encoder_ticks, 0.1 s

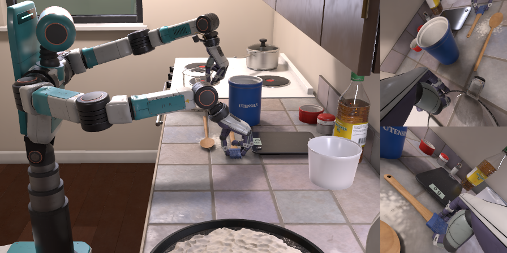R joints 102 45 -85 56 84 -60 6, 749 -356 925, 0 0 -100, 99 11 0, 33, tips 15 17 122, 24 66 123, 6 65 123, -9 31 79, -18 32 70. L joints 113 13 -82 44 90 -94 6, 681 88 1029, -35 17 -92, -83 40 39, 4, tips 15 -40 122, 24 -60 122, 6 -57 123, -8 -31 78, -18 -32 71. Torso joints 268. Camera 619 -1641 1519, -1 93 -37, 100 1 -1
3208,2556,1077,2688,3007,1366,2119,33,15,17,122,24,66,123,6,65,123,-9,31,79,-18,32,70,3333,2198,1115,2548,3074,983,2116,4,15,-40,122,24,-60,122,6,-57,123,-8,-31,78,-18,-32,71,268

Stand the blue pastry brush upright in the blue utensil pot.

3205,2556,1077,2688,3007,1367,2118,16,18,50,112,22,49,119,5,52,117,-9,30,75,-16,31,66,3333,2196,1115,2545,3074,983,2114,0,15,-40,121,24,-55,121,6,-57,123,-8,-31,78,-17,-32,71,268
